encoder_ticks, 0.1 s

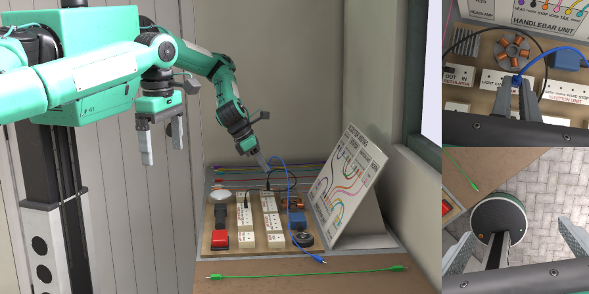R joints 77 57 -73 126 -92 99 -112, 456 -244 376, 0 0 -100, 1 -100 0, 110. L joints 33 66 -70 128 20 -77 94, 452 346 153, 46 22 -86, 43 -90 0, 11. Torso joints 877. Base. Camera 1026 -1109 671, -43 86 -27, 90 44 -5
2923,2698,1219,3487,1001,3176,769,110,2419,2802,1247,3502,2280,1166,3121,11,877,0,0,2048

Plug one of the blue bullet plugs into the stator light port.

2923,2698,1219,3487,1001,3176,769,110,2343,2796,1219,3442,2088,1232,3192,0,877,0,0,2048
